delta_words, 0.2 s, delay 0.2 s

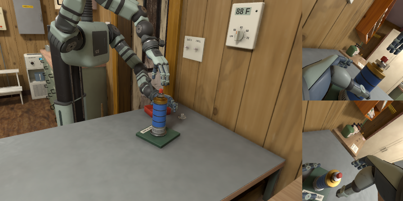R 45 211 758, 2 100 2, 55 0 -84, 78, tips 12 -7 104, 18 82 106, 3 86 105, -11 86 102. L 69 339 808, -19 3 -98, -98 1 19, 81, tips 13 10 103, 18 -89 104, 3 -89 105, -11 -90 102. Base. Camera 470, 2 37 93, 100 -4 0

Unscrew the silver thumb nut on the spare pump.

R right 7 up 2 away 2 tipnear 1 ccw 1 tipleft 1 open 1t500500501i500503499m500500500 L left 1 up 1 tipaway 0 B500500500
